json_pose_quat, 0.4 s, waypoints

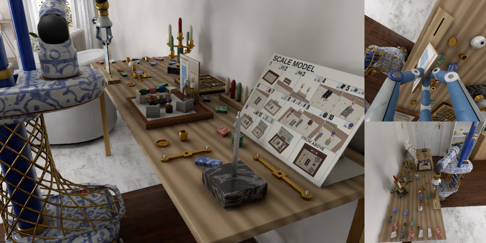R 330 532 958, 0 0 -100, 100 0 0, 1, tips 0 -11 144, 5 5 143, -5 5 143. Base. Camera 53 -1244 1231, 36 84 -40, 92 -39 0
{"arm": {"position": [0.330, 0.532, 0.958], "rotation": [0.001, 0.708, 0.706, 0.000], "gripper": 0.001, "thumb": [0.000, -0.011, 0.144], "index": [0.005, 0.005, 0.143], "middle": [-0.005, 0.005, 0.143]}, "base": [0.000, 0.000, 0.000]}

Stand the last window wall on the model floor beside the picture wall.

{"arm": {"position": [0.332, 0.523, 0.994], "gripper": 0.028, "thumb": [0.000, 0.015, 0.126], "index": [-0.022, -0.013, 0.117], "middle": [0.022, -0.013, 0.117]}}
